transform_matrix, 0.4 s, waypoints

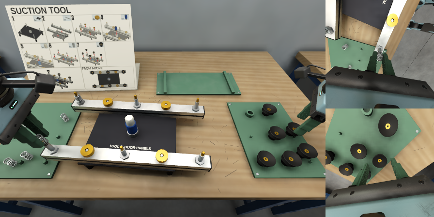R 454 -407 916, 0 0 -100, 80 -60 0, 60. L 365 270 988, 0 0 -100, -100 -7 0, 15. Base. Head 0 50. Camera 200 0 1282, 65 0 -76, 0 -100 0
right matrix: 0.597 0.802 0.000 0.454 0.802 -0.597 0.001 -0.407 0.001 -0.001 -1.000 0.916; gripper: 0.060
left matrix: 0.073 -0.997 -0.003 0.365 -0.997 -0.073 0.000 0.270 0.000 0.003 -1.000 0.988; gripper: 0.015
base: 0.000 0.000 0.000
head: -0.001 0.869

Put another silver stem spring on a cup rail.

right matrix: 0.597 0.802 -0.001 0.454 0.802 -0.597 -0.001 -0.407 -0.001 0.000 -1.000 0.916
left matrix: 0.072 -0.997 -0.001 0.365 -0.997 -0.072 0.000 0.270 0.000 0.001 -1.000 0.980; gripper: 0.000
